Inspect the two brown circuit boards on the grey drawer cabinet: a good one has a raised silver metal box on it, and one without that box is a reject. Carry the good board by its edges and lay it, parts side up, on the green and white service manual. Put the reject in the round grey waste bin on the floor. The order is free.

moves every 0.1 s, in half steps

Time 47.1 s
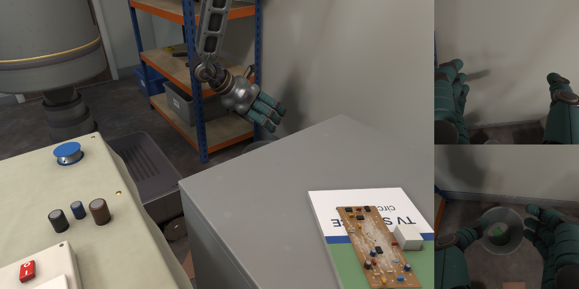C534 R543640507565571528552487415089t500440732i537557735m500557734r463557735e504470463 L541479572596518521527458413201t500620732i537383734m500383734r463383734e397413634

done
